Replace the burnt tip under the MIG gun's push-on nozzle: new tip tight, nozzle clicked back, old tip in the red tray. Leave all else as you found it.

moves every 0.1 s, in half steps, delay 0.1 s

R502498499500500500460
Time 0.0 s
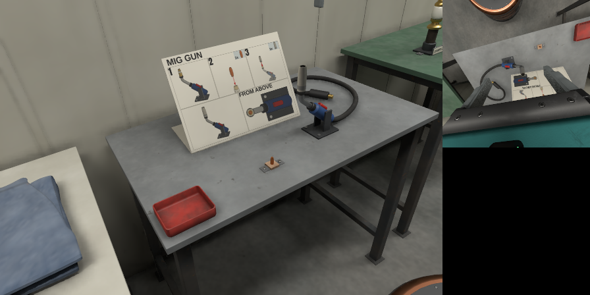C534 R563541445500600500413500451110

R495502506500514500460
R484510522500536500460
R473520536500566500469
R465530547500594500500
R465536547500614500500
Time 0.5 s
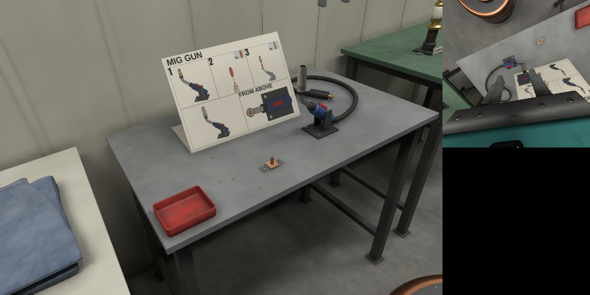C534 R561543449500600500405500470053

R469538542500624500500
R474538538501628502500
R476540534500630500500
R479542529500630500500
R481544525500630500500
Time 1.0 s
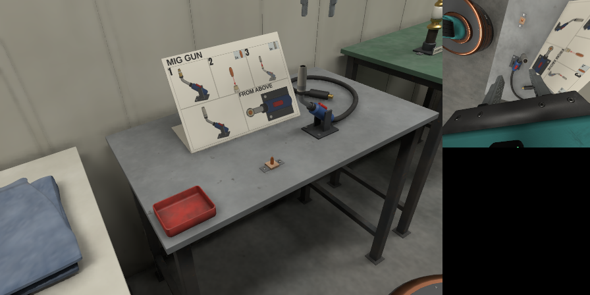C534 R554550457500600500414500551053

R484546522502630499500
R486546521502630499500
R486550518500630500500
R488554517500630500500
R491560512500630500500
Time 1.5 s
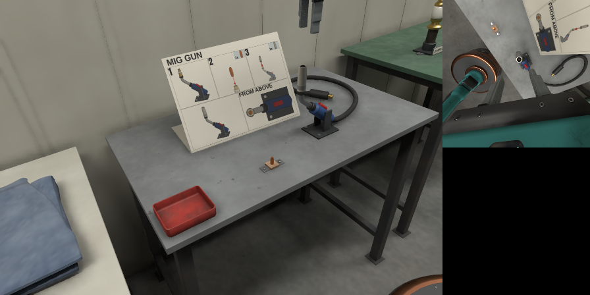C534 R551560462500600500484500599053

R493568511500628500500
R495570506500612500500
R498568504500586500500
R501550502500554500500
R502530499500528500500
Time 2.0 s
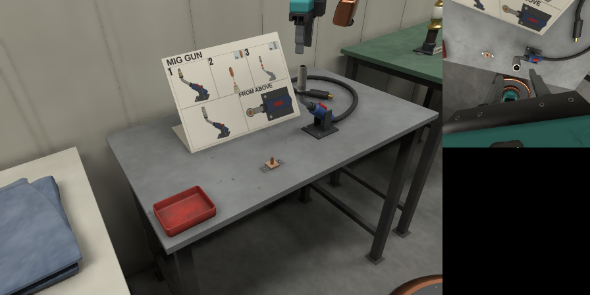C534 R549574464500600500557500583053

R502510499
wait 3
R502498499
hold
R503496498
hold
hold
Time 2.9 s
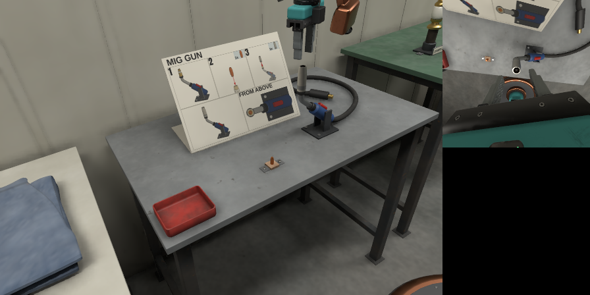C534 R549576464500600500563500578053

hold
R502500499
R503518498
R503538498
R505568496
R503586498
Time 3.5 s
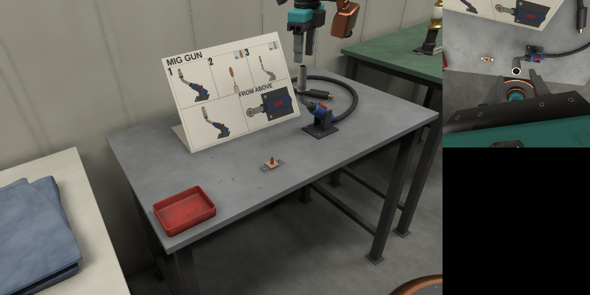C534 R550579464500600500563500578053

R502588496
R500574497
R500556497
R502542499
R503526498
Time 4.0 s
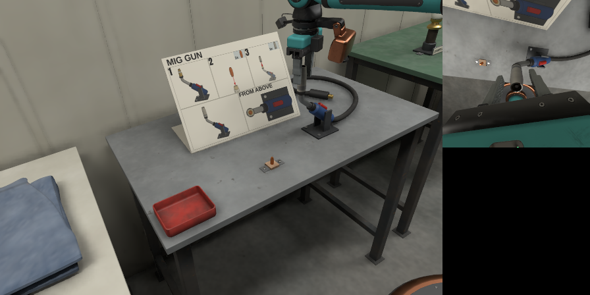C534 R550594463500600500563500578053

hold
hold
R502498499501500502460
R502498499500500500460
R502498499500500500460
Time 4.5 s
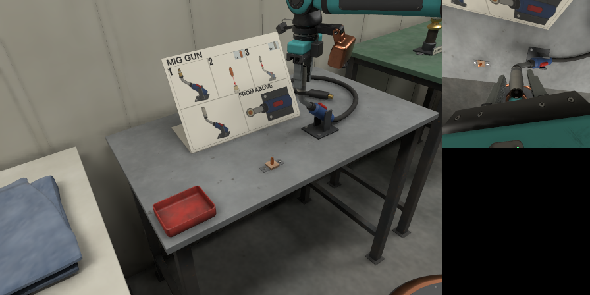C534 R550597463500600500563500578045

R502498499500500500475
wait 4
R500488497
R500476497
R500460497
R500440497
R502416499
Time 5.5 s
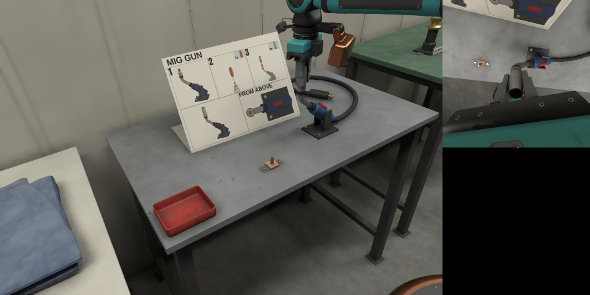C534 R550597463500600500563500578024

R502406499
R503412500
R502428499
R502452499
hold
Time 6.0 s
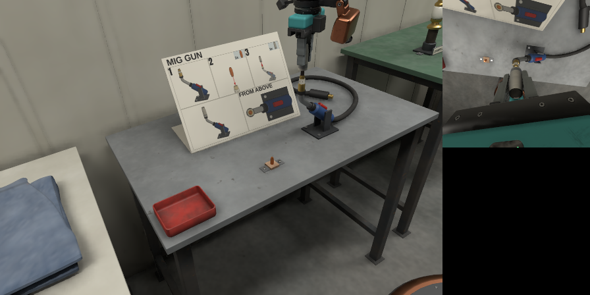C534 R550580463500600500563500578024

hold
hold
hold
R489484493
R473474485500498500500
R442480471500492500500
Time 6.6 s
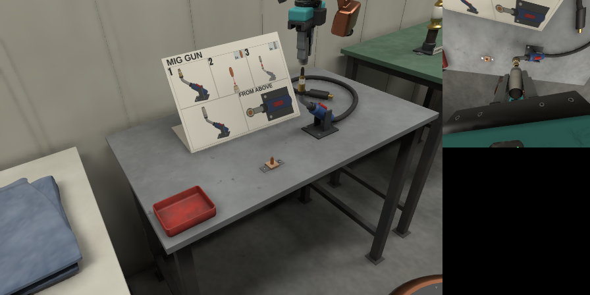C534 R550577463500600500563500578024

R415502459500484500500
R396532451500480500500
R388558447498478501500
R391580448498480501500
R398596450500480503500
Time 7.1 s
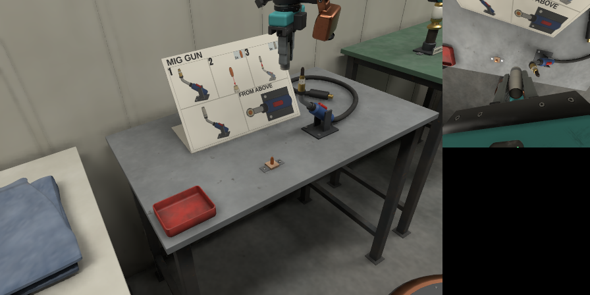C534 R537577457501600500557499582024

R409608454500482503500
R418616460501484502500
R427626465500488500500
R438634469500490500500
R450638475498492501500
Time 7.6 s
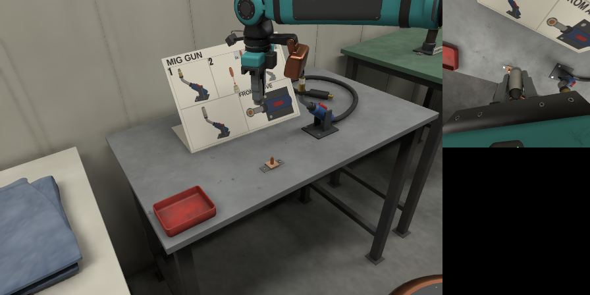C534 R516600448500600500546500589024

R461640479500492503500
R475638487
R484630489501494502500
R492604493
R498578497
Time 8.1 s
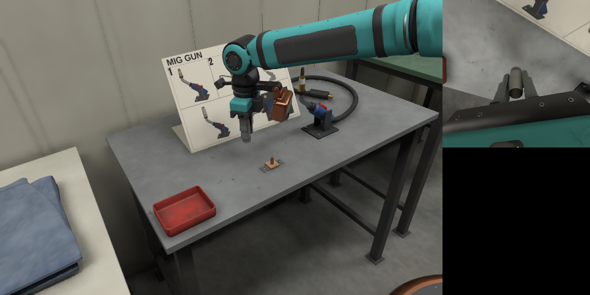C534 R508627444500600500541500591024

R500550497
R502532499
R503518498
hold
R503500500
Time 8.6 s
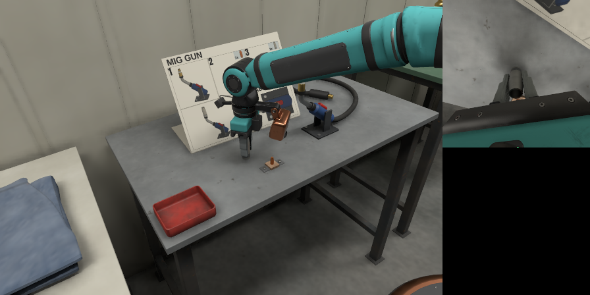C534 R507639443500600500540500592024

hold
hold
hold
R502498499500500500515
hold
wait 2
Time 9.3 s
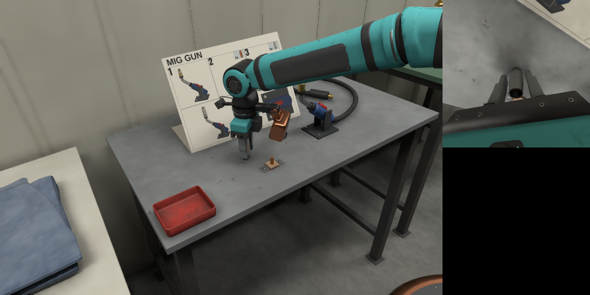C534 R507640443500600500540500592039

R503492500
R503472500
R503446500
R504410499
R504380499500502500500
R510360503
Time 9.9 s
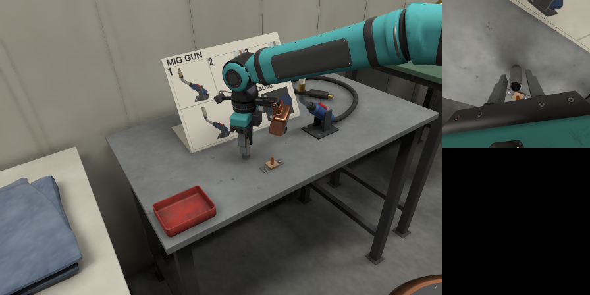C534 R507634444500600500540500592039

R518352507500504500500
R530352512500506500500
R543352517500508500500
R558358523500510500500
R570364529500512500500
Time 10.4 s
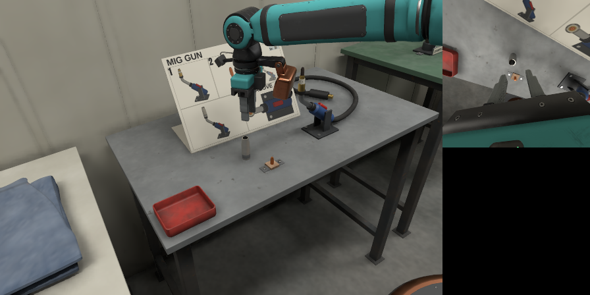C534 R511606445500600500543500590039

R584374536500514500500
R592382540500516500483
R601392546500518500500
R608402548500520500500
R616416552500522500500
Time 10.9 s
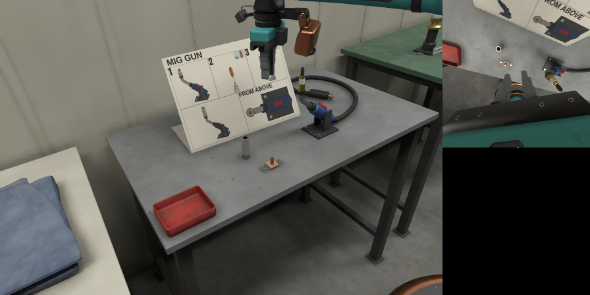C534 R526582452500600500551500586022

R619432552500522500500
R605466545500518500500
R584500536500512500500
R553544522
R529576511500504497500
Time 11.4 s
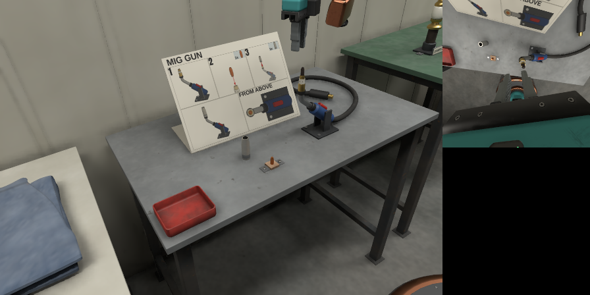C534 R546571462499600500562501579022

R511584501
R504576499
R502556499
R502542499
R502526499
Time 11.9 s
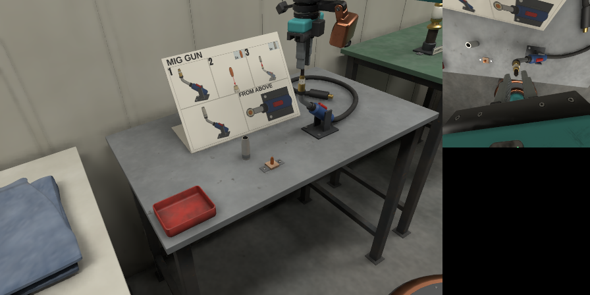C534 R550585464500600500563500578022

hold
hold
hold
hold
R502498499501500502478
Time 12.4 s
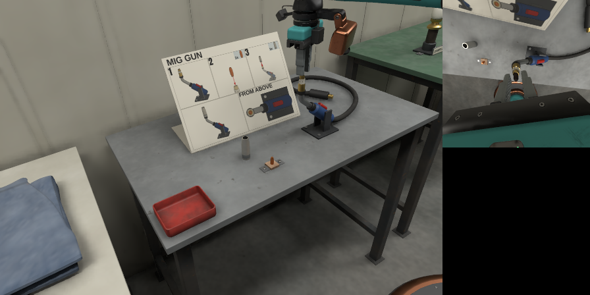C534 R550589464500600500563500578022

hold
hold
R502498499500500500500
R502498499500492500500
R502498499500476500500
R502498499500452500500
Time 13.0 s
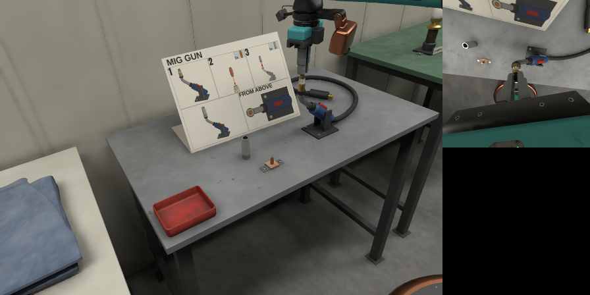C534 R550589464500600500562500579008

R502498499500426500500
R502498499500400500500
R502498499500376500500
R502498499500360500500
R502498499500352500500
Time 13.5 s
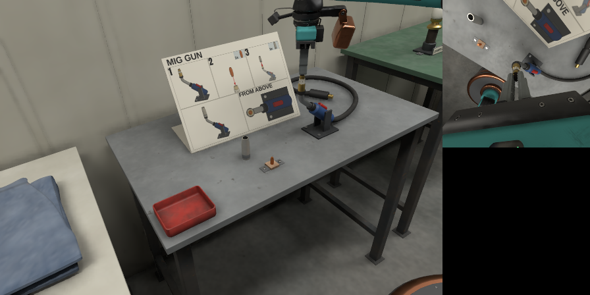C534 R550589464500600500508500600008

R500498497501348502500
R500498497501348502500
R500498497500346500500
R502498496500348500500
R502498496500346500500
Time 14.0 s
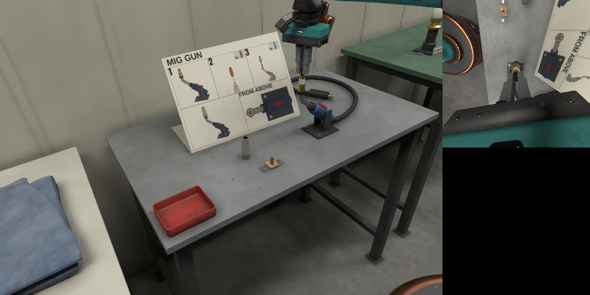C534 R550589464500600500419500559008

R502498496500346500500
R502498496500346500500
R502498496500346500500
R502498496500348500500
R502498496500348500500
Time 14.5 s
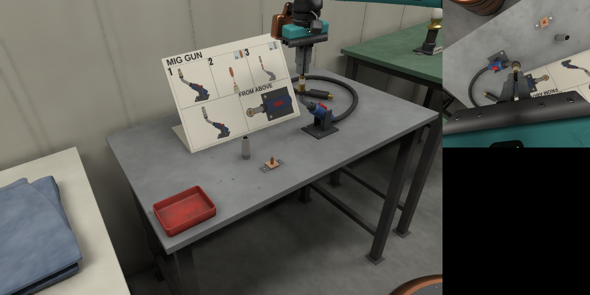C534 R550589464500600501408500460008

R503498498499348498500
R503498498499346498500
R505498496499346498500
R505498496500346500500
R503498498500346500500
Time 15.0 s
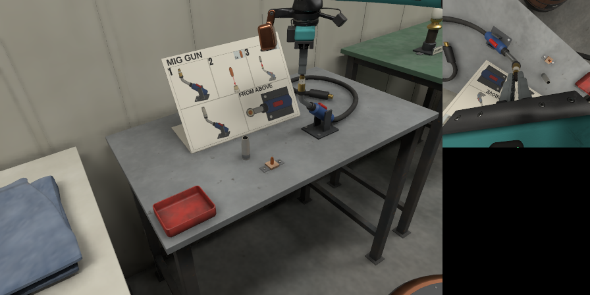C534 R549589464500600500477500403008

R503498498499346498500
R503498498499346498500
R503498498500348500500
R503498498500348500500
R504498499502348499500
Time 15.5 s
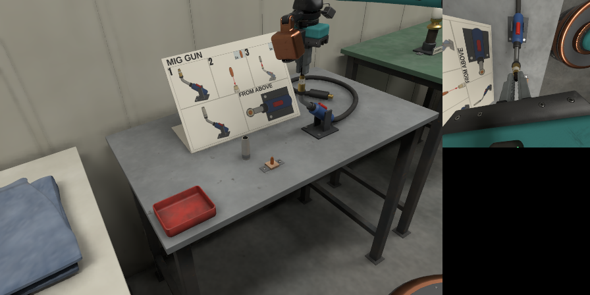C534 R549589464499600500579501439008

R504498499502346499500
R504498499502346499500
R502498499502370499500
R502498499502416499500
hold
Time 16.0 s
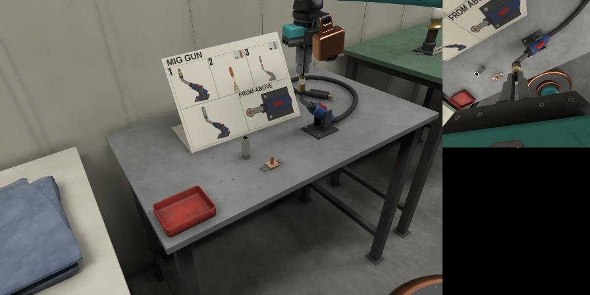C534 R550588464500600500595500532008

R502498499500486500500
hold
hold
hold
R502498499500518500510
R502498499500540500508
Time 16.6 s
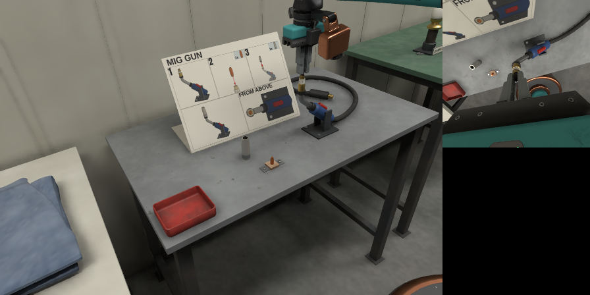C534 R550588464500600500591500542008

R502498499500578500500
R502498499500612500500
R502498499500638500500
R502498499500650500500
R502498499500654500500
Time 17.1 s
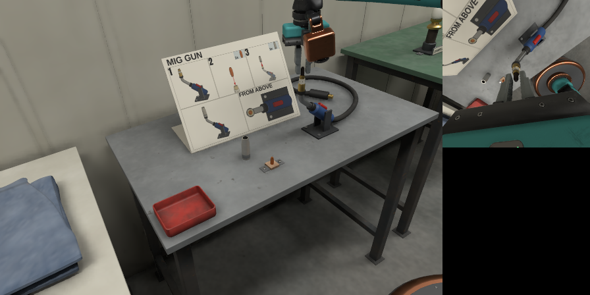C534 R550589464500600500600500492016

R502496499501654502500
R502496499501654502500
R503496498501654502500
R503498498500654500500
R503498498500654500500
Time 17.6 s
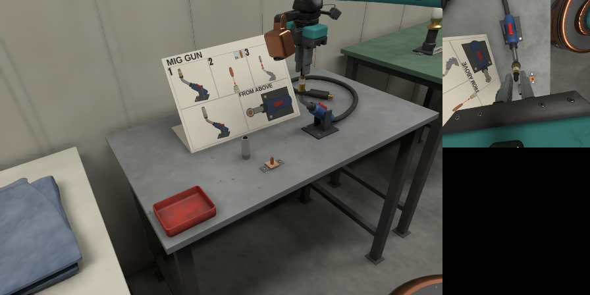C534 R550588464500600500543500410016

R502498499500654500500
R502498499500654500500
R502498499500654500500
R502498499500654500500
R502498499500654500500
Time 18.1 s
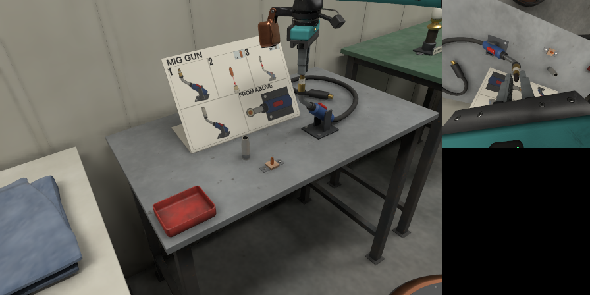C534 R550589464500600500444500417016

R502498499500654500500
R502498499502654499500
R502498499502654499500
R500496497502654499500
R500496497500654500500
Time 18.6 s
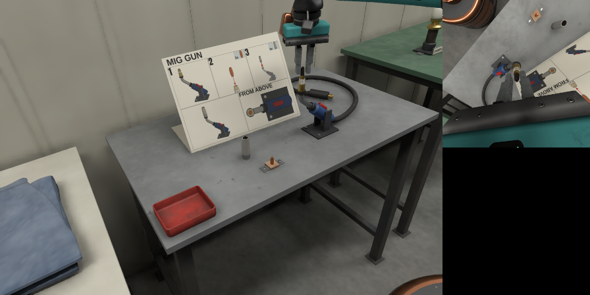C534 R550589464500600500400500496016

R500496497500654500500
R502498499500656500500
R502498499500656500500
R502498499500654500500
R502498499500654500500
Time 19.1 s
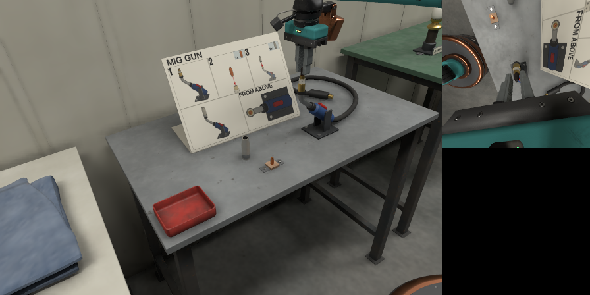C534 R550588464500600500456500590016

R502498499500650500500
R502498499500636500500
R502498499500612500500
R502498499498574501500
hold
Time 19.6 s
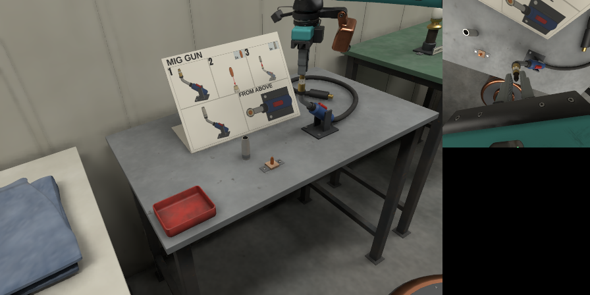C534 R550589464500600501549500587016

hold
R502498499500504500500
hold
hold
R502496499500500500484
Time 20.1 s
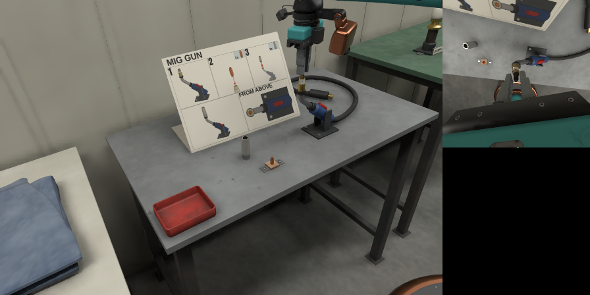C534 R550589464500600500563500578016

hold
hold
hold
R502496499500494500500
R502496499500468500500
R502496499500436500500
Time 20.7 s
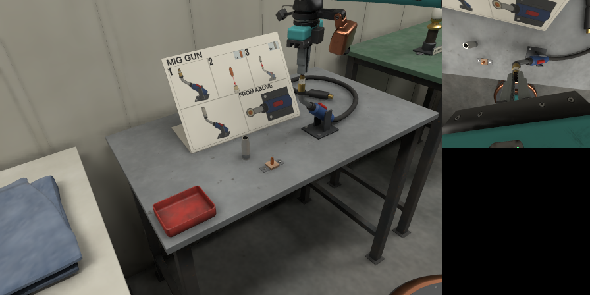C534 R550589464500600500562500578008

R502496499500400500500
R502496499500374500500
R502496499500358500500
R502496499500350500500
R502496499500348500500
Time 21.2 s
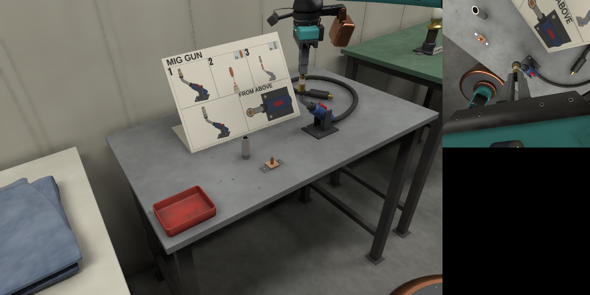C534 R550589464500600500494500600008

R502496499500348500500
R502496496501348502500
R502496496501348502500
R502496496501348502500
R502496496500348500500
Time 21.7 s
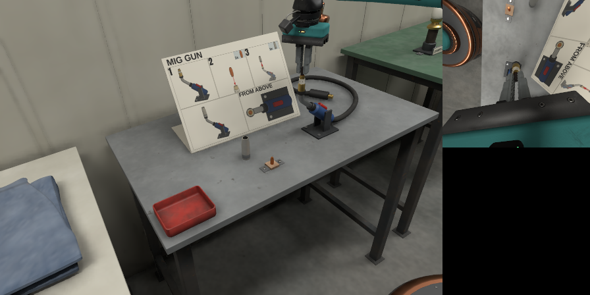C534 R550589464500600500412500547008

R502496496500348500500
R502496496500348500500
R502496496500348500500
R503496498500348500500
R503496498500346500500
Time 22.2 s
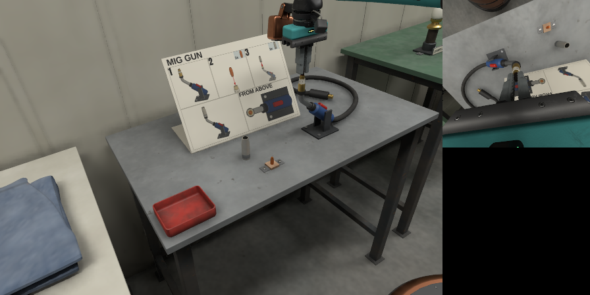C534 R550588464500600500410500457008

R503496498500346500500
R503496498500348500500
R503496498500348500500
R503496498500348500500
R503496498500348500500
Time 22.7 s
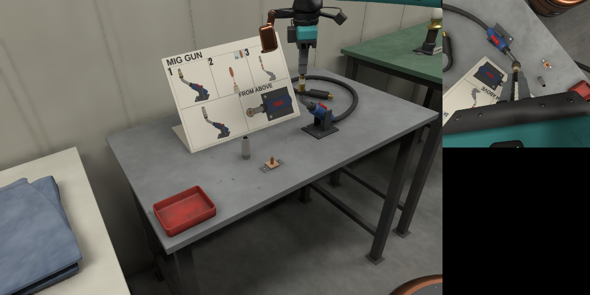C534 R549588464500600500501500400008

R503496498500348500500
R503496498500348500500
R503496498500352500500
R503496498500388500500
hold
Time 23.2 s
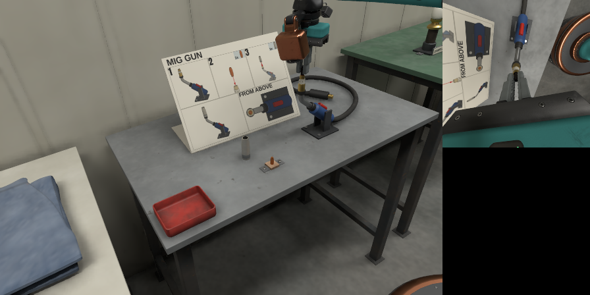C534 R550588464499600500585501448008

R503496498500472500500
hold
hold
hold
R503496498500518500510
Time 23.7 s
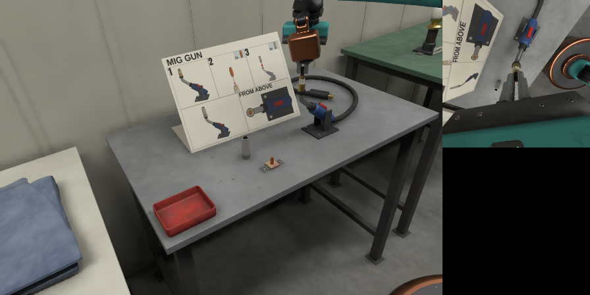C534 R550588464500600500594501466008

R503496498500540500508
R502496499500578500500
R500498500500610500500
R500498500500634500500
R502498499500644500500
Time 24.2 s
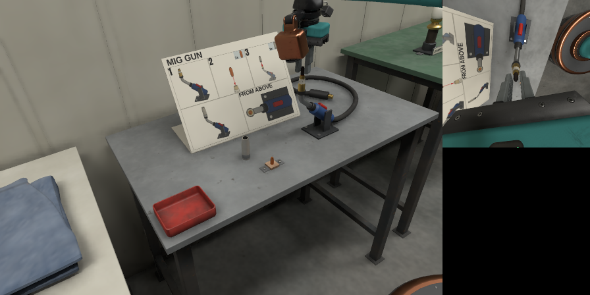C534 R550588464500600500573500431016

R502498499500648500500
R502498499500648500500
R502498499501648502500
R502498499501648502500
R503496498501650502500
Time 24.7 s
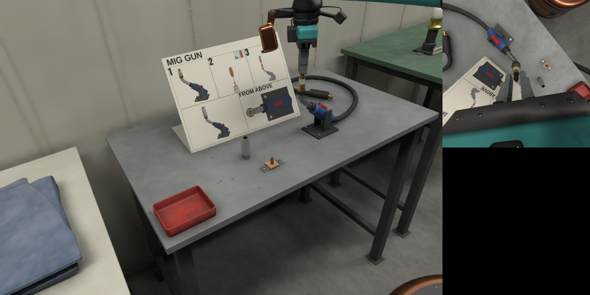C534 R550588464500600500482500402016

R502496499500650500500
R502498499500650500500
R502498499500648500500
R502498499500648500500
R502498499500648500500
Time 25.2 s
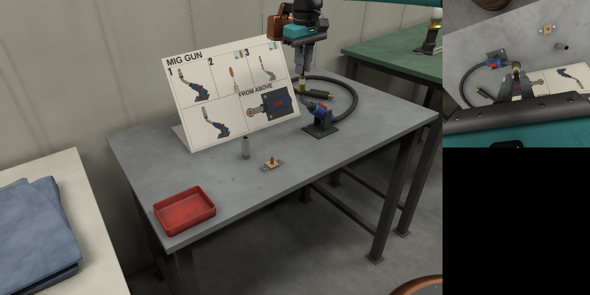C534 R550588464500600500411500454016

R502498499500648500500
R502498499500648500500
R502498499500648500500
R502496499500648500500
R502498499500648500500
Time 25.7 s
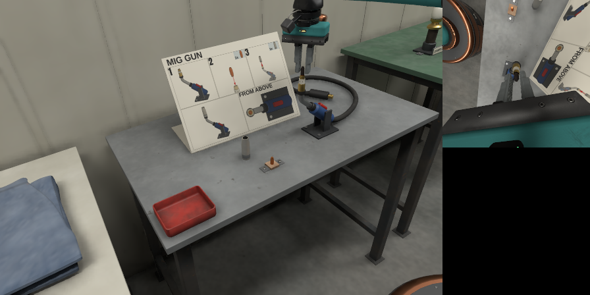C534 R550588464499600500419500558016

R502498499500650500500
R500498497500650500500
R500498497499650498500
R502496499499646498500
R502496499500632500500
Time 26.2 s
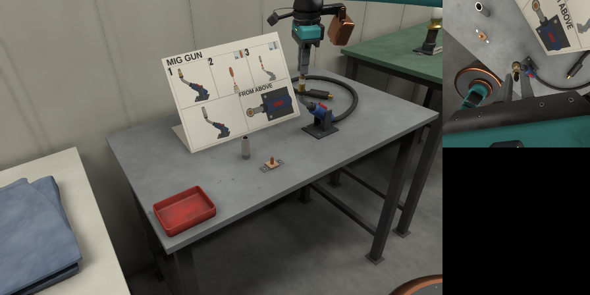C534 R550588464500600500506500600016

R502498499500612500500
R502498499500576500500
R502498499498542501500
R502498499
hold
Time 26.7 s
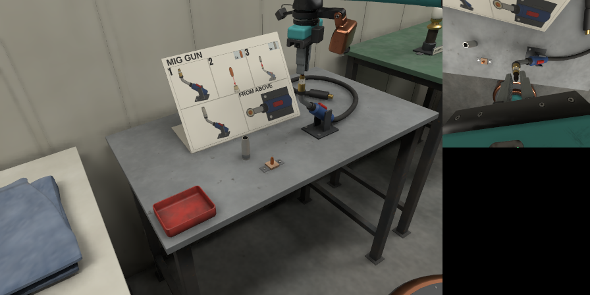C534 R550588464500600500562500578016

hold
hold
R502498499500500500484
hold
hold
hold
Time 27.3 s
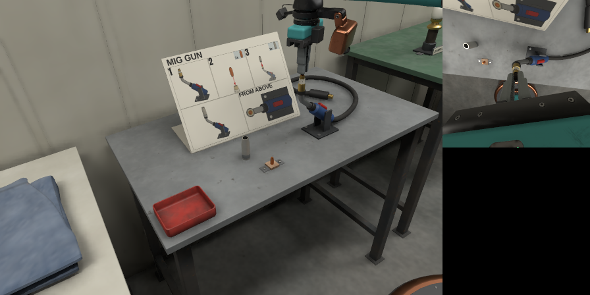C534 R550588464500600500563500577008

R502498499500496500500
R502498499500472500500
R502498499500440500500
R502498499500402500500
R502498499500376500500
R502496499500358500500
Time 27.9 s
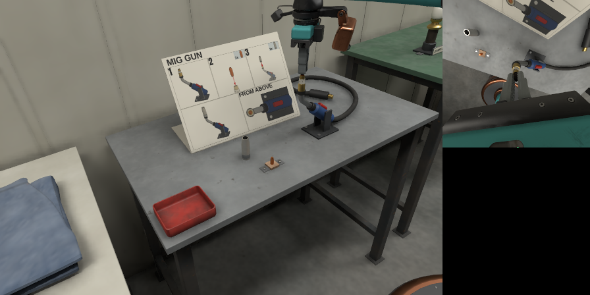C534 R550588464500600500534500594008

R502496499503352500500
R502496499501348502500
R502496499501348502500
R502496499500348500500
R502496499503348500500
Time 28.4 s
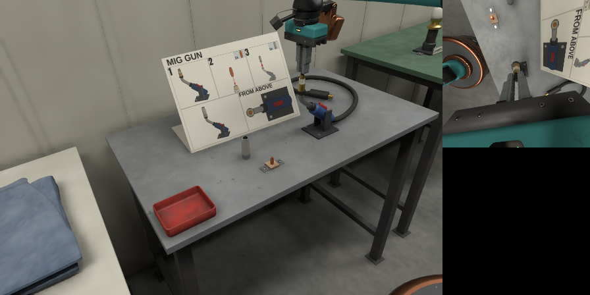C534 R550588464500600499439500580008

R502496499501348502500
R503496498501348502500
R503496498500348500500
R503496498500348500500
R503496498500348500500
